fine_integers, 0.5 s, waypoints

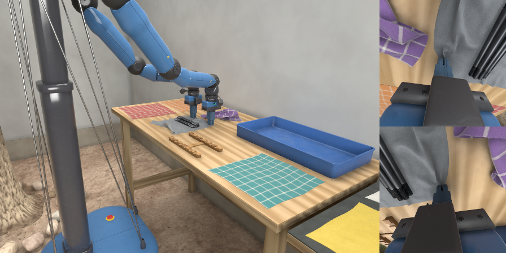R 611 -65 13, 1 0 -100, 100 7 1, 2. L 597 87 14, 1 1 -100, -100 -7 -1, 2. Base. Camera -263 -1201 478, 52 79 -32, 84 -54 1
61091,-6526,1336,21347,22900,130,230,59743,8707,1385,-22850,21341,-89,233,0,0,0

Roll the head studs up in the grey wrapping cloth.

60737,-6524,1493,21368,22914,97,565,59448,8726,1549,-22845,21361,-63,512,-1,6,-1
